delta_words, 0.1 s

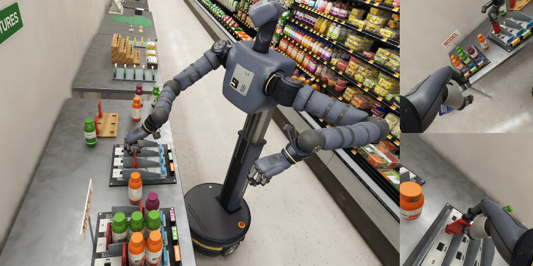R -176 777 846, 0 100 0, -98 0 -20, 3, tips 15 37 124, 23 54 126, 7 56 125, -10 43 56, -22 42 51. L 302 603 589, 1 100 0, 99 -1 16, 18, tips 15 -30 124, 24 -64 125, 6 -63 125, -10 -41 66, -21 -39 59. Base. Camera 921, 9 59 80, 99 -16 0

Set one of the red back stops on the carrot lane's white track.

R down 15 near 1 tipaway 0 close 3t502518493i498490496m499492496r500500500l500500500 L right 0 open 1t500501500i500500500m500500500r500500500l500500500
